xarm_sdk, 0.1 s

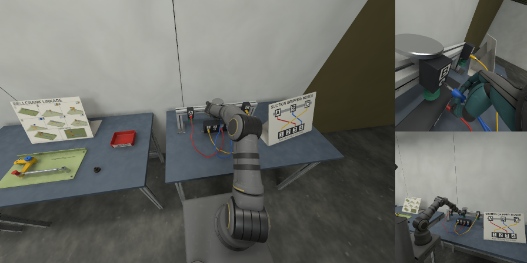R 652 -110 159, 39 3 -92, 7 -100 0, 5, tips 16 25 91, 15 46 92, 5 38 53. Base. Head -9 49. Camera 18 147 783, 65 -10 -75, -15 -99 0
arm.set_servo_cartesian([652.0, -109.6, 159.1, 180.0, -23.3, 3.8])
arm.set_gripper_position(50)
arm.move_thumb(15.7, 25.0, 90.9)
arm.move_index(15.5, 46.2, 92.0)
arm.move_middle(5.4, 38.3, 52.6)
base.move(0.0, 0.0, 0.0)
head.move(-8.6, 48.7)

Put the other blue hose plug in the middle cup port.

arm.set_servo_cartesian([657.9, -111.1, 159.7, 179.9, -23.3, 3.8])
arm.set_gripper_position(0)
arm.move_thumb(13.7, 29.0, 88.9)
arm.move_index(16.8, 38.8, 87.8)
arm.move_middle(5.4, 38.4, 52.5)
base.move(-0.1, 0.0, 0.0)
